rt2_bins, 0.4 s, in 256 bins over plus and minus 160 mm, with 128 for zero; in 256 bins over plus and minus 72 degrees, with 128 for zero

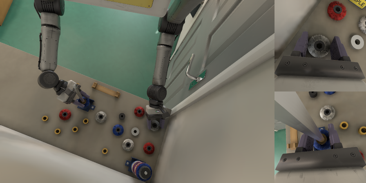R 247 -118 81, 25 80 -54, 95 -30 0, 38. L 315 247 23, 82 14 -55, 17 -99 0, 55. Base. Camera 459 55 841, -36 9 -93, -9 99 13

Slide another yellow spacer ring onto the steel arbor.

0 124 105 134 128 128 128 153 127 120 152 129 127 125 111 128 128 128
